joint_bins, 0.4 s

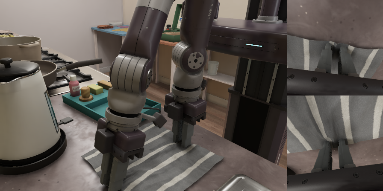R joints -26 74 10 54 -12 28 33, 588 40 929, 26 2 -97, -5 100 0, 19. L joints -28 42 37 92 2 8 28, 364 29 926, 0 -1 -100, -4 100 -1, 18. Torso joints 875. Base. Camera 759 354 1276, -58 -71 -41, -78 63 0

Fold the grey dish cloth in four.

128 131 127 125 128 131 128 12 128 129 128 127 126 128 129 14 128 128 128 128
